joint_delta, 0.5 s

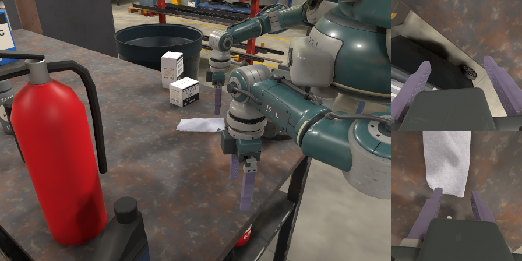R joints 18 73 -34 110 70 -82 44, 268 -340 948, 0 0 -100, -26 -97 0, 42. L joints 71 39 -78 110 76 -94 69, 317 135 1011, 0 0 -100, 0 -100 0, 80. Torso joints 668. Camera 467 591 1440, -11 -84 -53, -99 13 1

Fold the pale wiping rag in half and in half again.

R504481490460506493459507
